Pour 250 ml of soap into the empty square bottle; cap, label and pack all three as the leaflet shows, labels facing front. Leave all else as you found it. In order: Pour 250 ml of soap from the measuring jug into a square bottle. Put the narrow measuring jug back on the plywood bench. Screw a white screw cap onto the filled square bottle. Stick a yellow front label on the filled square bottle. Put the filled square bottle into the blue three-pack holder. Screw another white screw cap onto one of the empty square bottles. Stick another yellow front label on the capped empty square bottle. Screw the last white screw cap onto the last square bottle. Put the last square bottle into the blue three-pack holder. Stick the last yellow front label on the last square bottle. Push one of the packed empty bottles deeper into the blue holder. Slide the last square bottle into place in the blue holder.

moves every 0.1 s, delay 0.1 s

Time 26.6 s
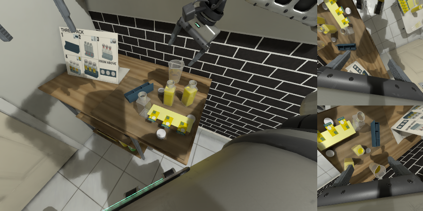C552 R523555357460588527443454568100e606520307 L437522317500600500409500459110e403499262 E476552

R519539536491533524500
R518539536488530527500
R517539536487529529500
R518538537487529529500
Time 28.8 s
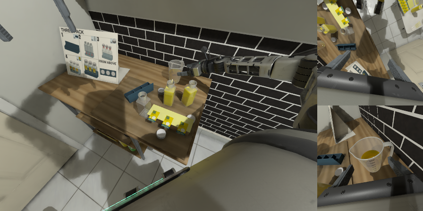C552 R535599400432550554562500578100e599541312 L437522317500600500409500459110e403499262 E476552

R483514514
R484515513
R485514513500500500500
R489510509
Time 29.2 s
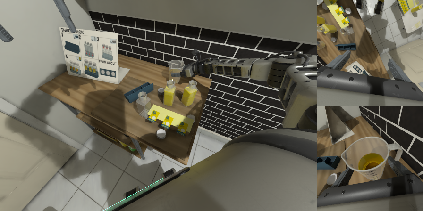C552 R527606406432550554562500578100e590547318 L437523317500600500409500459110e403499262 E476552

R494505505501500500478
R498503502
R499502501500500500500
hold
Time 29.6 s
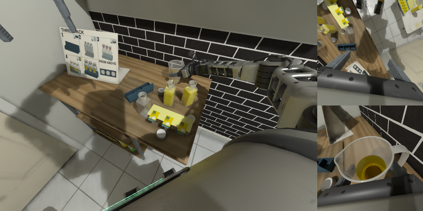C552 R525608408432549554562500578086e587548319 L437523317500600500409500459110e403499262 E476552

hold
R499503500500500500490
R499503500500500500490
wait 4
R498493500
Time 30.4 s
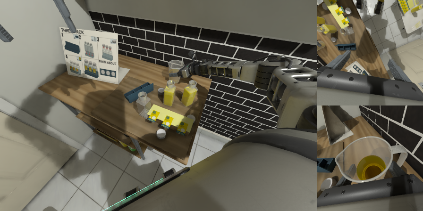C552 R525608408432549554562500578085e587549319 L437523317500600500409500459110e403499262 E476552

R497483500
R491474499501497499500
R484472496502492498500
R473473494504487497500
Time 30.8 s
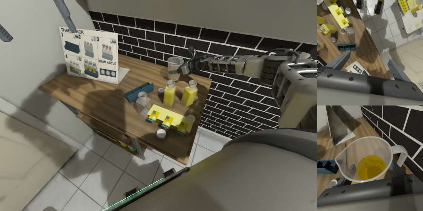C552 R521599407430550551558498582085e588543320 L437523317500600500409500459110e403499262 E476552

R466474492505483496500
R461477488505481496500
R462479486505482496500
R463483482505482497500e486493508
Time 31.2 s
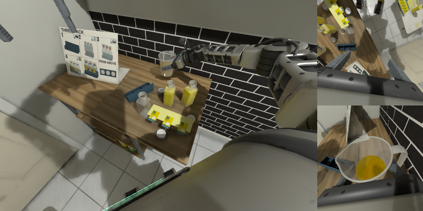C552 R508591403423552537537490592085e584539323 L437523317500600500409500459110e403499262 E476552

R464486479506482499500e487494507
R465490475507482500500
R467494472507481500500
R467496470506481500500
